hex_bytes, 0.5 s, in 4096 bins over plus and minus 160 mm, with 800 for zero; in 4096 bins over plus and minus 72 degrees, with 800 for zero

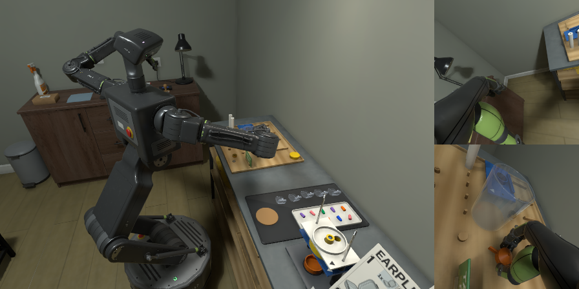R 210 794 1124, 0 100 0, 33 0 94, 25, tips 15 26 124, 24 66 125, 6 66 125, -9 40 60, -21 40 55. L -428 431 1477, 0 100 0, -73 0 -68, 96, tips 15 12 123, 21 -106 124, 4 -106 125, -13 -107 122, -28 -104 102. Base. Camera 815, -1 55 84, 100 3 0

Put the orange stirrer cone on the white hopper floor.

7FD80B780800800800E4C8008008008008008008008008008018007E67F680B7DD800800800800800800000800800800800800800800800800800800800800800800800800800
